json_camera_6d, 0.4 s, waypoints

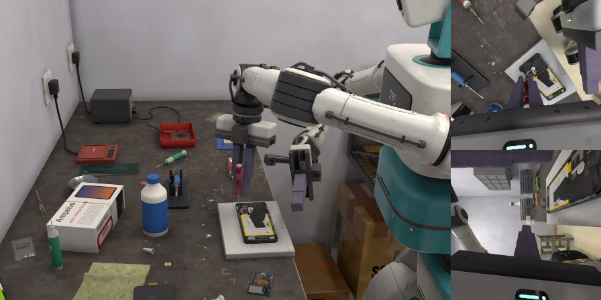R 154 117 1122, -20 44 -87, 15 89 42, 0. L 36 91 1211, -7 95 30, 90 19 -39, 11. Base. Camera 646, 1 -91 -41
{"right": {"position": [0.154, 0.117, 1.122], "rotation": [-0.968, 0.052, 0.246, 0.154, 0.894, 0.420], "gripper": 0.000}, "left": {"position": [0.036, 0.091, 1.211], "rotation": [0.430, -0.246, 0.869, 0.900, 0.191, -0.391], "gripper": 0.011}, "base": [0.000, 0.000, 0.000]}

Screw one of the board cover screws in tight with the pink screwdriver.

{"right": {"position": [0.154, 0.117, 1.122], "rotation": [-0.968, 0.052, 0.246, 0.155, 0.894, 0.420], "gripper": 0.000}, "left": {"position": [0.038, 0.094, 1.210], "rotation": [0.976, 0.046, 0.214, 0.179, 0.398, -0.900], "gripper": 0.000}, "base": [0.000, 0.000, 0.000]}
